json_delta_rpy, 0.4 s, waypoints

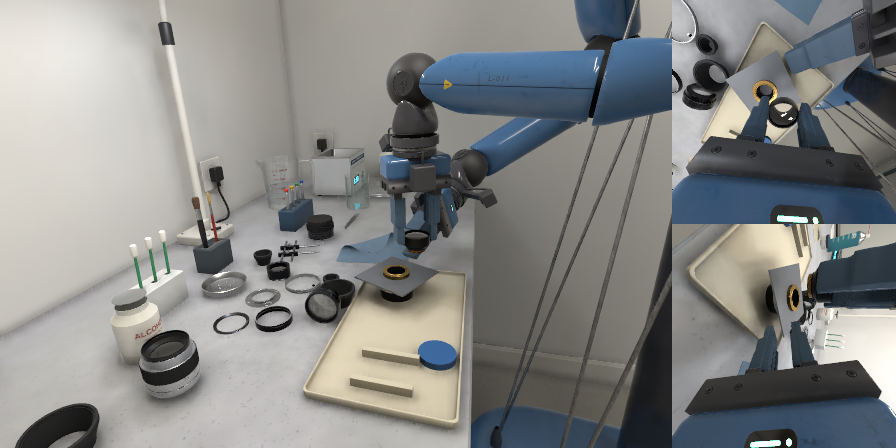R 381 -98 58, 69 57 -45, 35 29 89, 22. L 390 -33 107, -1 0 -100, -100 -5 1, 41. Base. Camera 544 517 330, -5 -94 -33, -99 8 -7

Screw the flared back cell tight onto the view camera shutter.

{"right": {"position": {"x": 0.2, "y": -0.1, "z": -0.3}, "rotation": {"roll": 0.1, "pitch": 0.0, "yaw": 0.1}}, "left": {"position": {"x": 32.3, "y": 1.4, "z": -2.5}, "rotation": {"roll": 0.1, "pitch": -0.4, "yaw": 35.3}, "grip": 0.31}, "base": {"forward": -0.1, "left": 0.0, "turn_left": 0.0}}
